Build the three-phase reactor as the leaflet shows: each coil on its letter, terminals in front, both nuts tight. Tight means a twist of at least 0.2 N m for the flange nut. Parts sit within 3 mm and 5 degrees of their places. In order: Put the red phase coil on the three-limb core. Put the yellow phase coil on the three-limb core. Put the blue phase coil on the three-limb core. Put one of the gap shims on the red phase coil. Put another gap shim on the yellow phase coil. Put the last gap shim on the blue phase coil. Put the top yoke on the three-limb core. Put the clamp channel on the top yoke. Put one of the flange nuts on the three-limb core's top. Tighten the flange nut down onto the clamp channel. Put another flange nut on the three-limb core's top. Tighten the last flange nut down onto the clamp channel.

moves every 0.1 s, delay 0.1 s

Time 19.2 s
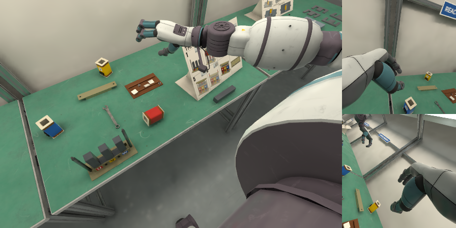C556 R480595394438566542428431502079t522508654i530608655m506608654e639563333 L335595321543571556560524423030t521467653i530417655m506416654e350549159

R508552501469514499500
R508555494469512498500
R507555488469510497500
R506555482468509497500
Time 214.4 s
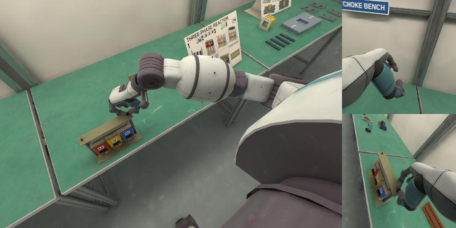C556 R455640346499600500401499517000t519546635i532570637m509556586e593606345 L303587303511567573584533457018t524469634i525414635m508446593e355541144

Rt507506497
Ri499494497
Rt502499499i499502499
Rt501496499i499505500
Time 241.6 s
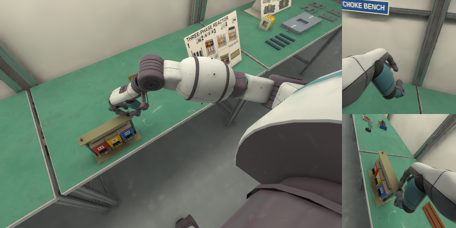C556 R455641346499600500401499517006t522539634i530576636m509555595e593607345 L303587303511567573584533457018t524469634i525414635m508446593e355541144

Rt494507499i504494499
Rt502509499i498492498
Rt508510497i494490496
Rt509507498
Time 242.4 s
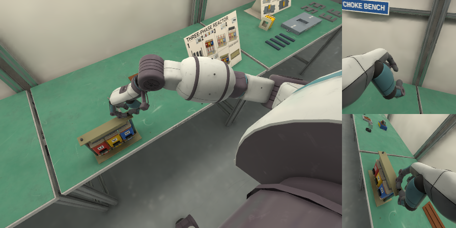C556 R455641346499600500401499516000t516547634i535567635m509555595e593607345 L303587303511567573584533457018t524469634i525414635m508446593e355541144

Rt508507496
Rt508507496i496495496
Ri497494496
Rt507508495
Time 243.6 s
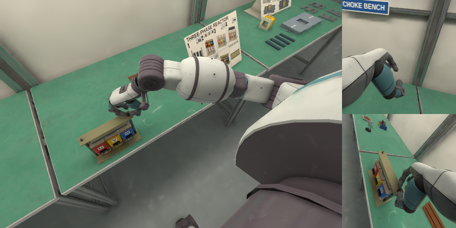C556 R455641346499600500401499517005t520539633i532576636m509555595e593607345 L303587303511567573584533457018t524469634i525414635m508446593e355541144

Rt499508499i501492499
Rt506510498i495491497
Rt508510497i493490496
Rt508506498i495494497
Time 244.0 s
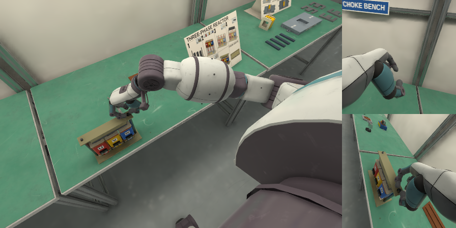C556 R455641346499600500401499517000t513548633i537567635m509555595e593607345 L303587303511567573584533457018t524469634i525414635m508446593e355541144

Rt509506497
Ri496494496
Rt509507495i496494495
Rt509507495i496494495
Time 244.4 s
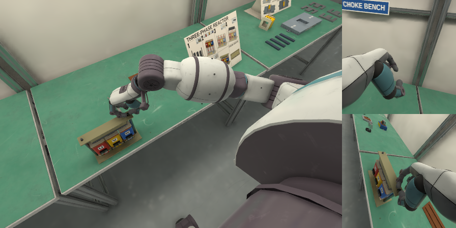C556 R455641346499600500401499517000t517546634i535568636m509555595e593607345 L303587303511567573584533457018t524469634i525414635m508446593e355541144

Rt508508495i496493494
Rt508508495i496492495
Rt507509495i497492495
hold
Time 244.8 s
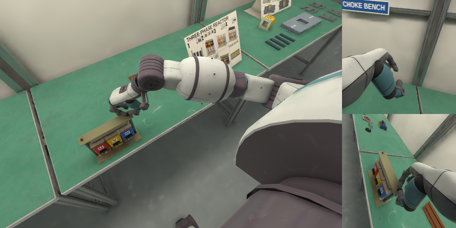C556 R455641346499600500401499517000t522545634i529571636m509555595e593607345 L303587303511567573584533457018t524469634i525414635m508446593e355541144

Rt502498500i499502500
Rt502495499i499505500
Rt501495499i500506500
Rt496496500i504504500
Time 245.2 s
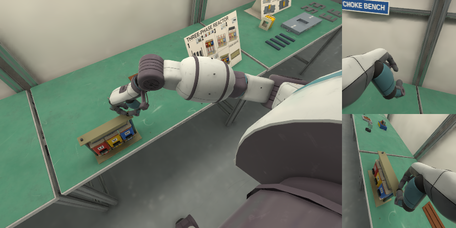C556 R455641346499600500401499517001t525543634i527572635m509555595e593607345 L303587303511567573584533457018t524469634i525414635m508446593e355541144

Rt491501500i509500500
Rt487505500i511495500
Rt489507500i509494500
Rt496508499i503493499
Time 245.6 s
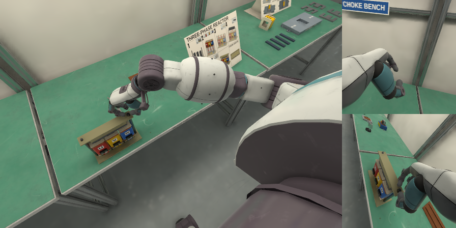C556 R455641346499600500401499517004t517541633i535575636m509555595e593607345 L303587303511567573584533457018t524469634i525414635m508446593e355541144

Rt503509499i497491498
Rt508510497i494490496
Rt509507499
Rt509506498i496495497
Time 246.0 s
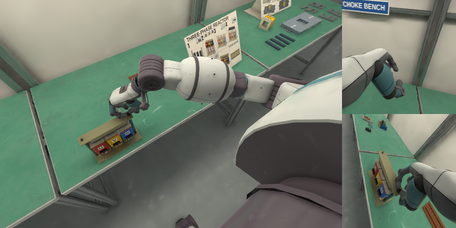C556 R455641346499600500401499517000t513548633i536566635m509555595e593607345 L303587303511567573584533457018t524469634i525414635m508446593e355541144

hold
Rt510506496i495495496
Rt510506496
Rt510507495i495494495
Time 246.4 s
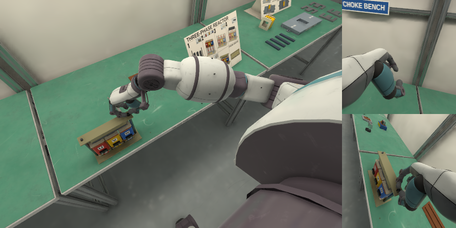C556 R455641346499600500401499517000t516547634i535568636m509555595e593607345 L303587303511567573584533457018t524469634i525414635m508446593e355541144

Rt509508495i496493495
Rt508508495i496493495
Rt507509495
Rt503499499i499501499
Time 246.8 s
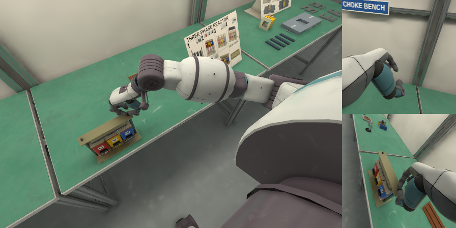C556 R455641346499600500401499517000t523544634i529571636m509555595e593607345 L303587303511567573584533457018t524469634i525414635m508446593e355541144

Rt502496499i500504500
Rt501495499i499506500
Rt497496500i501505501
Rt492499500i506501500
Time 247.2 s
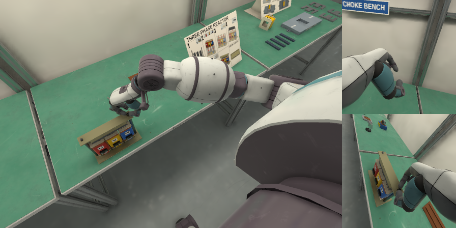C556 R455641346500600500401499517003t526541633i527574636m509555595e593607345 L303587303511567573584533457018t524469634i525414635m508446593e355541144

Rt488503500i511496500
Rt488506500i511494500
Rt493507500i506493500
Rt501509499i500492498
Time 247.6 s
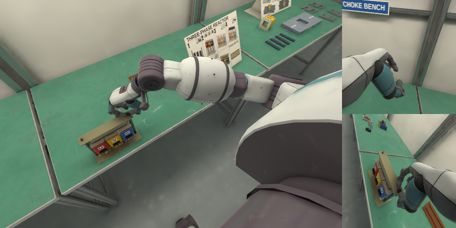C556 R455641346499600500401499517002t514542633i537573636m509555595e593607345 L303587303511567573584533457018t524469634i525414635m508446593e355541144

Rt507510497i495490496
Rt509510497i494490496
Rt508506498i495495497
Ri496495497
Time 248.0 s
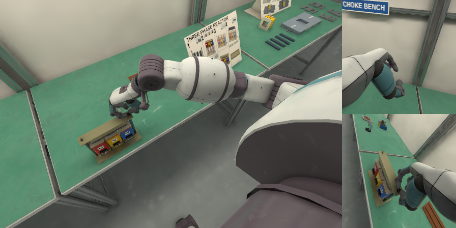C556 R455641346499600500401499517000t513548633i537566635m509555595e593607345 L303587303511567573584533457018t524469634i525414635m508446593e355541144

hold
Rt508507497
Ri497494496
Rt508507496
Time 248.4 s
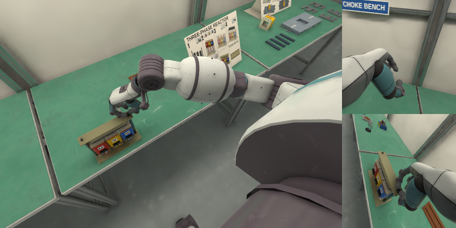C556 R455641346499600500401499517000t515547634i536567636m509555595e593607345 L303587303511567573584533457018t524469634i525414635m508446593e355541144

Ri496494496
hold
hold
Rt503507496i499495496
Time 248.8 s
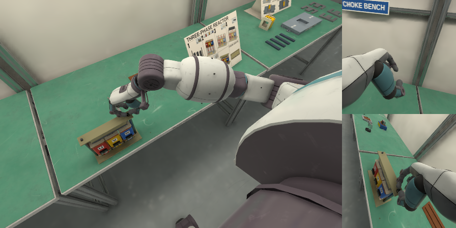C556 R455641346499600500401499517000t518546635i534569636m509555595e593607345 L303587303511567573584533457018t524469634i525414635m508446593e355541144

Rt498501498i502500498
Rt496497499i504504500
Ri502504500
Rt500495500i498506501
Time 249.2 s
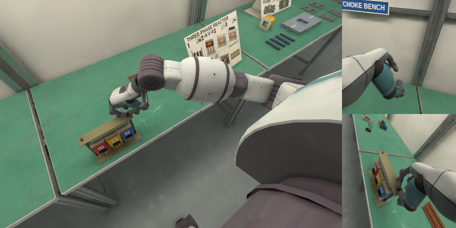C556 R455641346499600500401499517000t517546633i536569635m509555595e593607344 L303587303511567573584533457018t524469634i525414635m508446593e355541144

Rt506495500i494505500
Rt508496500i492504500
Rt499500500i501500500
Rt499501500i500500501m500500499
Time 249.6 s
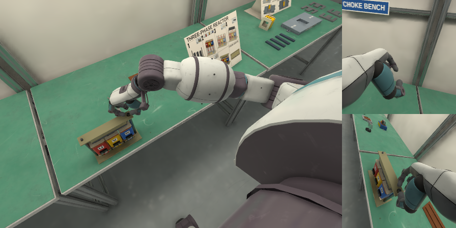C556 R455641346499600500401499517005t520540633i531576636m509555595e593607345 L303587303511567573584533457018t524469634i525414635m508446593e355541144

Rt503499500i497501500m500500498
hold
R500498500t505499500i496500499
R500493501i498500499
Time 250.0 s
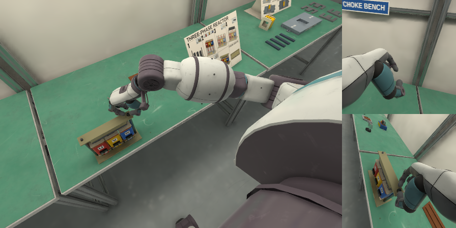C556 R455641346499600500401499517006t522539633i528577636m509555593e593607345 L303587303511567573584533457018t524469634i525414635m508446593e355541144

R502488503500502500500
R505487508500508500500i499500500
R509490515500514500500
R512493520500518500500
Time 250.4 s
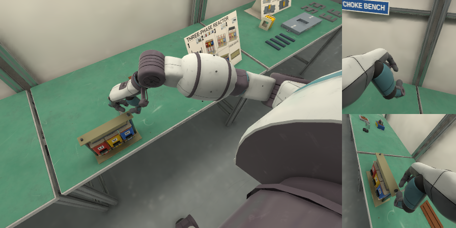C556 R456637348499600500402499522006t524539633i526577635m509555593e594606345 L303587303511567573584533457018t524469634i525414635m508446593e355541144

R513495522500518500500
R512498519500514500500
R508500514501509500500
R503500506
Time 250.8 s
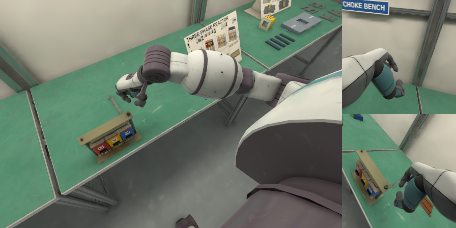C556 R461634356499600500411499545006t524539633i526577635m509555593e597605344 L303587303511567573584533457018t524469634i525414635m508446593e355541144

hold
R500500500500500499500
hold
hold
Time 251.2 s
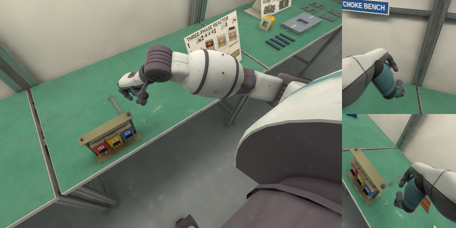C556 R462634358499600500412499548006t524539633i526577635m509555593e598605344 L303587303511567573584533457018t524469634i525414635m508446593e355541144

R497500495499496501500
R494501489497490502500
R492502487495482502500
R491502486493475502500
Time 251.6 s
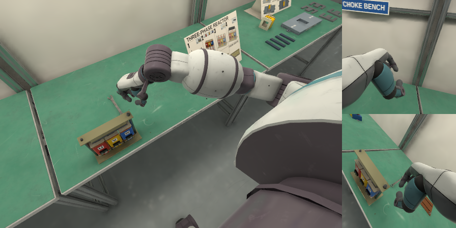C556 R461635356498600498409499542006t524539633i526577635m509555593e598605344 L303587303511567573584533457018t524469634i525414635m508446593e355541144

R490503486491471502500
R489505486490470502500
R490506488492476501500
R493508490494483500500
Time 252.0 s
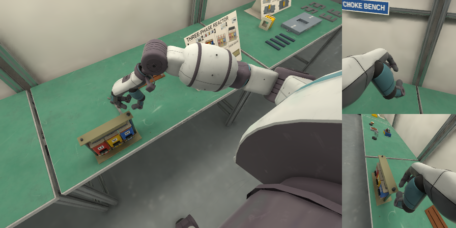C556 R456636349499599487400500502006t524539633i526577635m509555593e594602348 L303587303511567573584533457018t524469634i525414635m508446593e355541144

R496509494496490500500
R498509498
R500508499
R501506500
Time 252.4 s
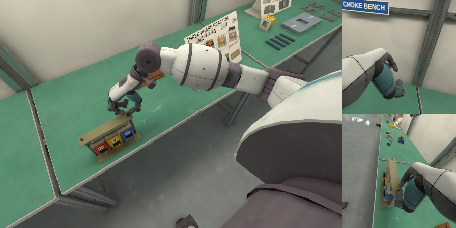C556 R455639346502598482401499485006t524539633i526577635m509555593e590604349 L303587303511567573584533457018t524469634i525414635m508446593e355541144

R500503500
hold
hold
hold
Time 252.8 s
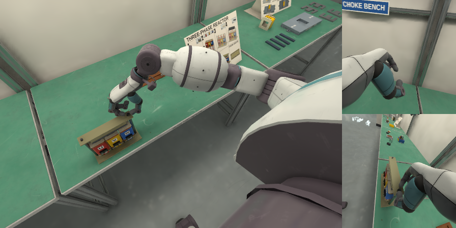C556 R455641346502598481401499486006t524539633i526577635m509555593e590604348 L303587303511567573584533457018t524469634i525414635m508446593e355541144

R500501500
R500502500
R500502500
R500502500
R500502500
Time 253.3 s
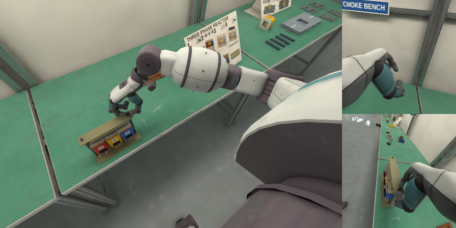C556 R454642346502598481401499486006t524539633i526577635m509555593e590605348 L303587303511567573584533457018t524469634i525414635m508446593e355541144

R500503500
R500500500
hold
hold
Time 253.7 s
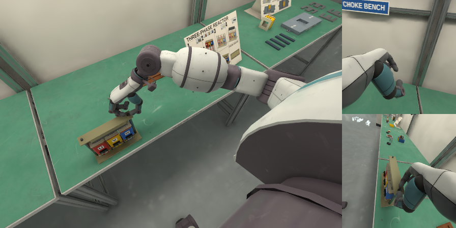C556 R454642346502598481401499486006t524539633i526577635m509555593e590605348 L303587303511567573584533457018t524469634i525414635m508446593e355541144

hold
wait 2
R500498501
R501496501t500501500i500498500
R501496500t500505500i501495500
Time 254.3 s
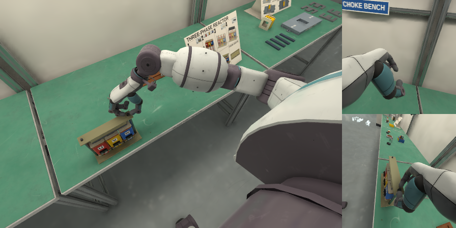C556 R455641346502598481401499486006t524539633i526577635m509555593e590605348 L303587303511567573584533457018t524469634i525414635m508446593e355541144

hold
Ri501495500
Rt500503500i501495500
Rt499498500i500495500
Rt501504497i501494497m500499498
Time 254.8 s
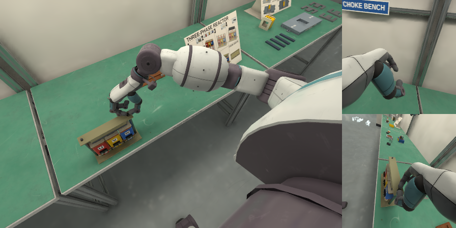C556 R455641346502598481401499486000t524544634i527571636m509555593e590604348 L303587303511567573584533457018t524469634i525414635m508446593e355541144

R500501500t501511494i502489493m500499496
Rt502517491i503484489
Rm500500496
Rt502518491i502482489m500500496
